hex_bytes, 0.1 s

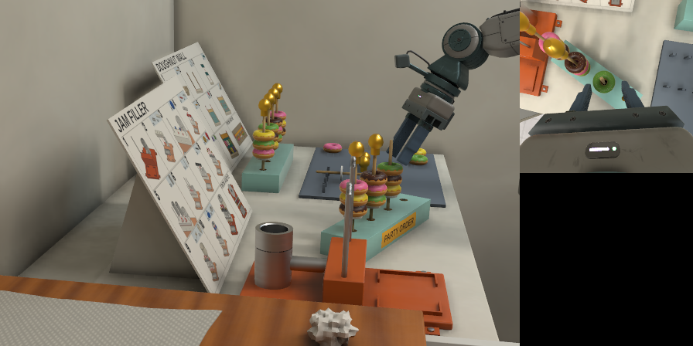R 261 342 1384, -49 87 -8, -13 2 99, 56. Base. Camera 485, 1 27 96, 100 -2 0

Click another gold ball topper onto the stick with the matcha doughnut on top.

7CA8FB7E58447AC77E7EA800800800
